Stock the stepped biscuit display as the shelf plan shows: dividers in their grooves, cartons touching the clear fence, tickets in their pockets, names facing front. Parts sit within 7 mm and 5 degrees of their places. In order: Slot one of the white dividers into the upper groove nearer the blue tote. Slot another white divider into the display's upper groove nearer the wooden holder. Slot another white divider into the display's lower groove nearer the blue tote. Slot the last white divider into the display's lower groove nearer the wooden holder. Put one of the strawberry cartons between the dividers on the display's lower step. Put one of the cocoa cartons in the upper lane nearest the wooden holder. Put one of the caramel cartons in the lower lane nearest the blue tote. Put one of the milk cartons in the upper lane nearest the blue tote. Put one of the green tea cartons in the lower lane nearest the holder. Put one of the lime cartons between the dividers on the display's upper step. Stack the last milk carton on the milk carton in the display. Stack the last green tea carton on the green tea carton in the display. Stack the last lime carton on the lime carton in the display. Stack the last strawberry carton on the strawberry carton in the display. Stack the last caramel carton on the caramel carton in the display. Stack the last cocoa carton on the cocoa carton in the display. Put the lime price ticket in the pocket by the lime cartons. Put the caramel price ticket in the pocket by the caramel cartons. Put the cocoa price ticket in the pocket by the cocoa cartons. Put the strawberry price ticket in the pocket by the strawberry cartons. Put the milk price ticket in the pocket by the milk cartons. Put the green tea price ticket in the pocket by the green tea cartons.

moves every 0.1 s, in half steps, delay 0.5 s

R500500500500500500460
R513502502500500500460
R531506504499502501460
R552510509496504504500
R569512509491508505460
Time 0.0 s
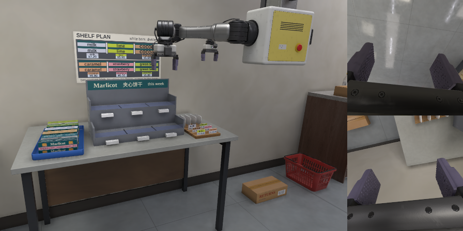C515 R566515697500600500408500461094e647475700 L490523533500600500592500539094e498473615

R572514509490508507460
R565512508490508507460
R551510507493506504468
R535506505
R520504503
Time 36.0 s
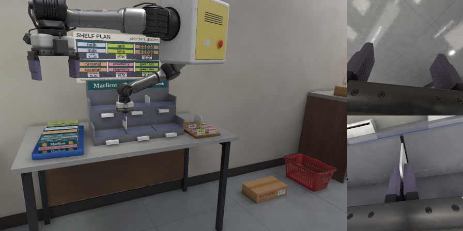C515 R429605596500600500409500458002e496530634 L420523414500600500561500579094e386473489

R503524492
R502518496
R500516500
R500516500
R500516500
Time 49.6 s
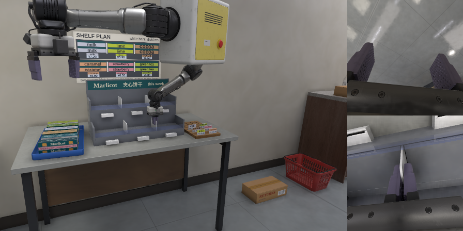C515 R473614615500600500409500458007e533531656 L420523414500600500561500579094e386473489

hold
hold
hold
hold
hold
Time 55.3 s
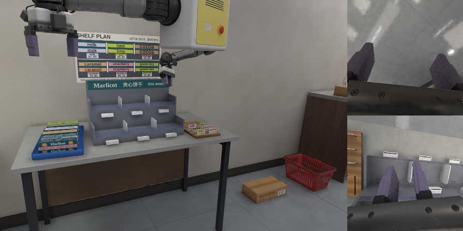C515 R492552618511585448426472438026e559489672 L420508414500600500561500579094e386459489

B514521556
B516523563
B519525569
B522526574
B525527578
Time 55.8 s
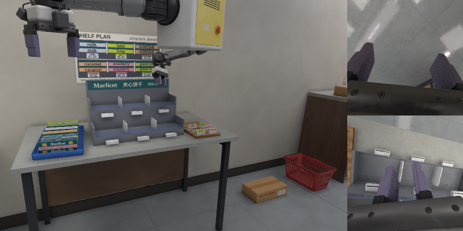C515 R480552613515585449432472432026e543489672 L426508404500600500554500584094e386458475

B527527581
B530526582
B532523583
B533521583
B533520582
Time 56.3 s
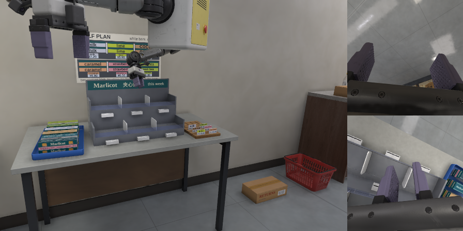C515 R447552595527585454450472418026e494489667 L443508379500600500532500595094e388458439

B533517579
B532513575
B530510570
B527508564
B524506557
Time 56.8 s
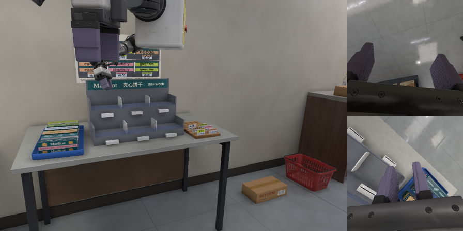C515 R409552566539585465477472407026e432489648 L470508358500600500503500600094e400458399

B521504549
B517503541
B514502532
B510501523
B505500513
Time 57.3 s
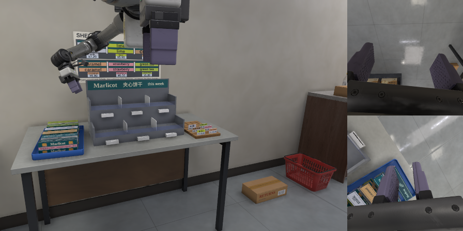C515 R381552535548585476502472404026e382489621 L496507351500600500476500597094e417458372

hold
hold
hold
hold
hold
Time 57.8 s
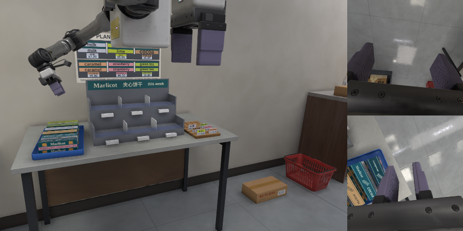C515 R370552519550585483516472405026e358489604 L510507353500600500462500593094e429458362

hold
R501500499
R504498493497504497500
R509496486495508491500
R515492478490512487500e500500500
R518488469486518483500e499498499
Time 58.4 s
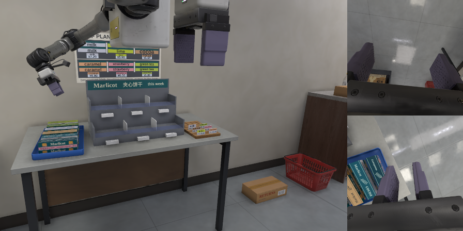C515 R370552518550585484517472405026e357489603 L511507353500600500462500592094e429458362

R520484462484524477500
R517480457482530473500e501502501
R514476448483536470500e500500500
R507472444483542467500e500502500
R499470441483548464500e503506500
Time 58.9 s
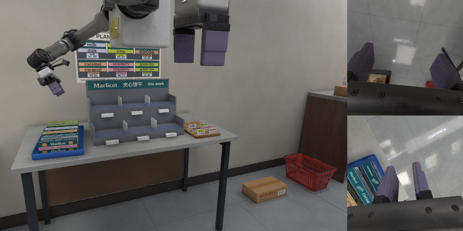C515 R372551514555580476508466406026e357489603 L511507353500600500462500592094e429458362

R485470440483554461500e503506500
R469472441487562460500e503504500
R455480446491568459500e503504503
R442492456497572459500e504508502
R427506467504576458500e504508502
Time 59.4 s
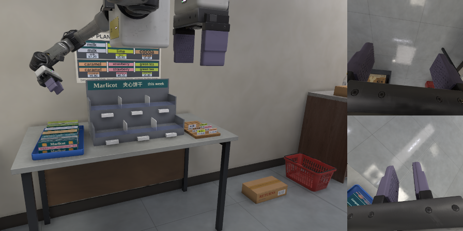C515 R375545501561558446468455416026e357490602 L511508353500600500462500592094e429458362

R419522481510578458500e503506500
R418538497517578457500e503506500
R420556515523578457500e504506502
R427570533530576458500e504506502
R439582549535572459500e503506500
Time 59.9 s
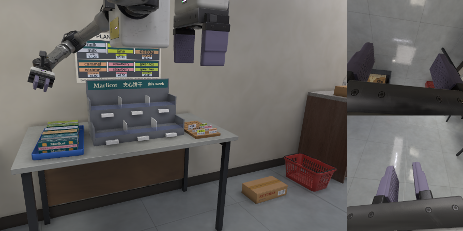C515 R364540488534534412415472456026e358491602 L511508353500600500462500592094e429459362

R457592565542568457500e503506500
R475592576544562459500e503506500
R490588583548556460500e503506500
R506582588548552463500
R521570587546544465500
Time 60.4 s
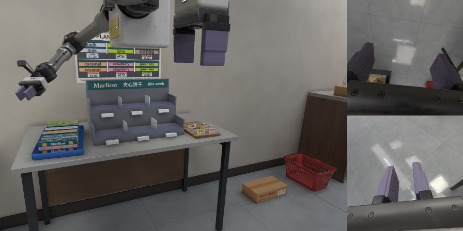C515 R344553490486548414403511522026e358493602 L511508353500600500462500592094e429458362

R531560583544538465500e500502497
R537546578541532467500e501504499
R540538569538526470500e501506499
R538528561533520474500
R534518551529516478500
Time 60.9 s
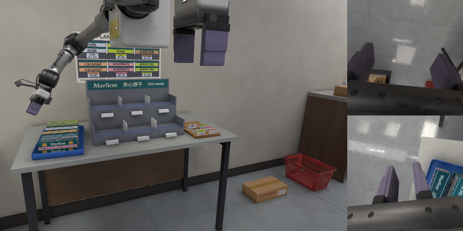C515 R341576511474584453436521574026e359494602 L511507353500600500462500592094e429458362

R529510539523512484500
R522508526516510488500
R514504515509506492500
R507502507504502496500
hold
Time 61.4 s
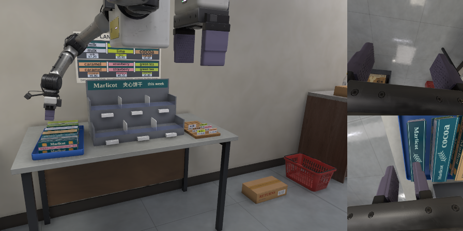C515 R351587530492599489461507592026e360495602 L511507353500600500462500592094e429459362

hold
R499526499500500500532
R499552499
R501570499
R500572500
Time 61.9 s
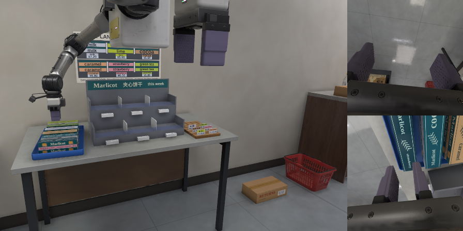C515 R355588535500600500467500594026e359495602 L511507353500600500462500592094e429459362

R499560501
R500540500
R500520500
hold
hold
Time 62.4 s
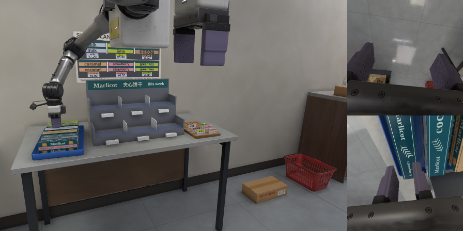C515 R355599535500600500467500594028e360500598 L511507353500600500462500592094e429459362

hold
R497522503
R496544501500498500500
R499554501
R500548500
R501528501
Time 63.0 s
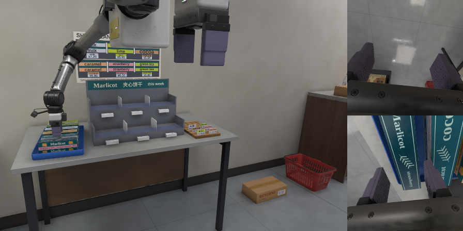C515 R355607535500600500467500594058e361505595 L511507353500600500462500592094e429459362

hold
R500500500
hold
R500500500500500500481
hold
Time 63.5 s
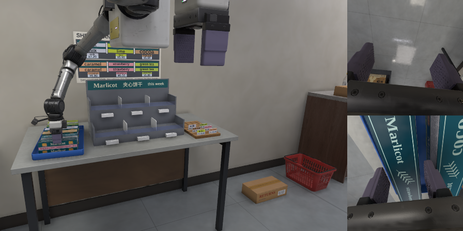C515 R354618535500600500466500594058e362511590 L511507353500600500462500592094e429459362

hold
hold
hold
hold
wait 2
R500498500500500500494
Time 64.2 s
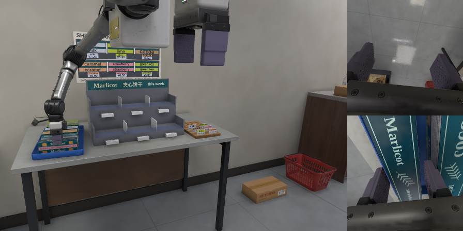C515 R355618535500600500466500594054e362511590 L511507353500600500462500592094e429459362

R500482500
R501462501
R507442507
R522432515
R547436530
R572450545500498500500
R587464555
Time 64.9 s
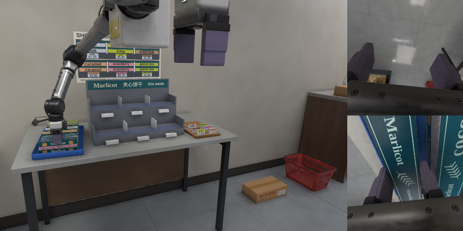C515 R355617535500600500466500594045e362511591 L511507353500600500462500592094e429459362

R590472558500498500500
R589478559501496499500
R589482559
R589486559500498500500
R590490561500498500500
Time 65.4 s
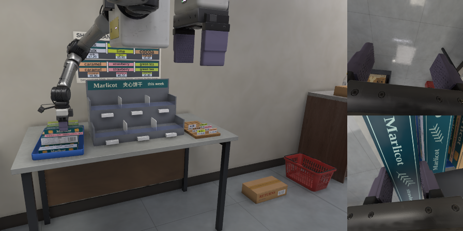C515 R364601541500600500466500594045e364502603 L511507353500600500462500592094e429459362

R590494564500496500500
R587496564
R589498565499498499500
R589500565500498497500
R589500565501496499500
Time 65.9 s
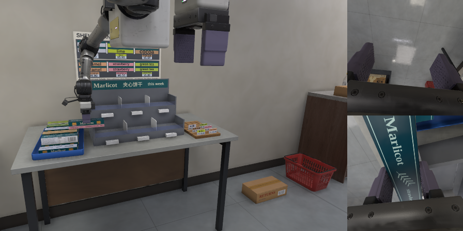C515 R388595556499600500463500593045e375497618 L511507353500600500462500592094e429459362

R587500564
R589500565500498500500
R589500565e524498513
R589500565500498500500
R584502563500496500500
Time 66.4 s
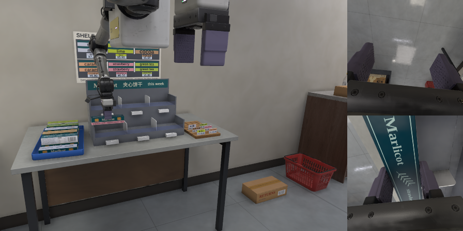C515 R411594573500600500461500592045e385493627 L511507353500600500462500592094e429459362

R580502559
R571502552
R553504538
R536504527
R518502513
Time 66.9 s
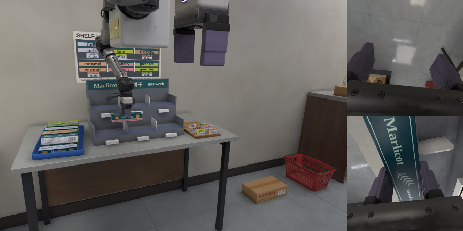C515 R435595590500600500459500591045e393492632 L511507353500600500462500592094e429459362

hold
hold
hold
R499504501
R499514501
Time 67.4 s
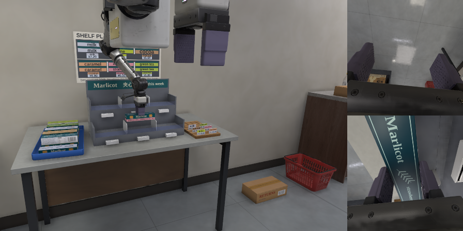C515 R451595602500600500458500591045e399495633 L511507353500600500462500592094e429459362

R499536499
R499556499
R501570499
R501570499
R500552497
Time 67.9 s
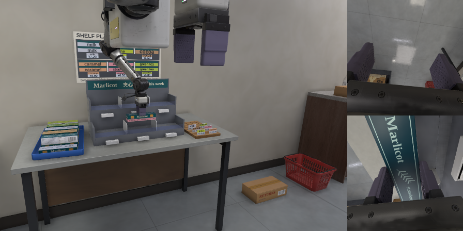C515 R452596603500600500458500591045e400495633 L511507353500600500462500592094e429459362

R500530497
R500512500
hold
R500500500
hold
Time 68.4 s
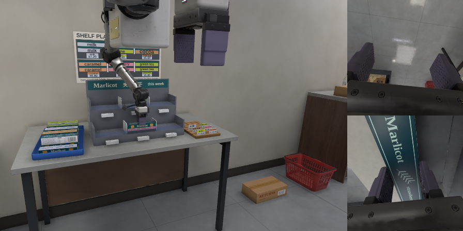C515 R452612602500600500458500591045e402506628 L511507353500600500462500592094e429459362

R500500500500500500513
hold
hold
hold
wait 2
R500496500
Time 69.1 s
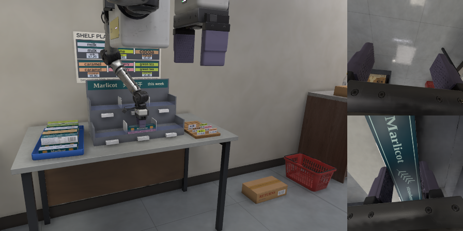C515 R452615602500600500458500591045e402509627 L511507353500600500462500592094e429459362

R500474500
R496450498
R473440489
R448444474e467448515
R425460461499502501500e462454506
R411474455
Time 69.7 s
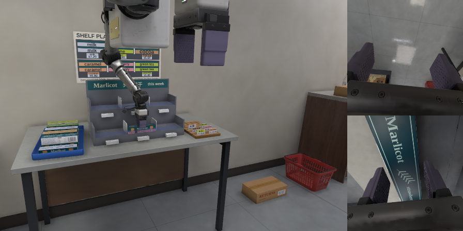C515 R452614602500600500458500591058e402509627 L511507353500600500462500592094e429459362

R402486452500502500500
R401490450500502500500
R401494450500502500500
R402494452500502500500
R401494450500504500500
